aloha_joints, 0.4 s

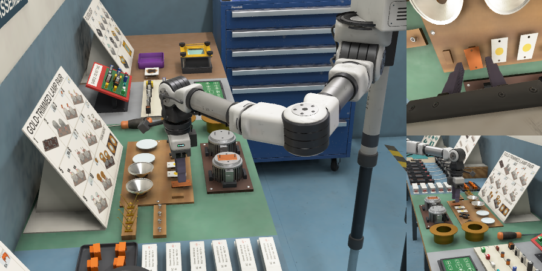R joints -58 84 93 112 96 90 124, 697 13 47, -1 -1 -100, 4 -100 1, 42. Torso joints 597. Base. Camera 766 1242 741, -10 -90 -43, -99 12 -2
[-1.012, 1.464, 1.620, 1.951, 1.674, 1.567, 2.159, 0.38, 0.597, 0.000, 0.000, 0.000]

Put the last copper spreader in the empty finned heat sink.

[-1.012, 1.443, 1.655, 1.943, 1.706, 1.541, 2.163, 0.38, 0.597, 0.000, 0.000, 0.000]
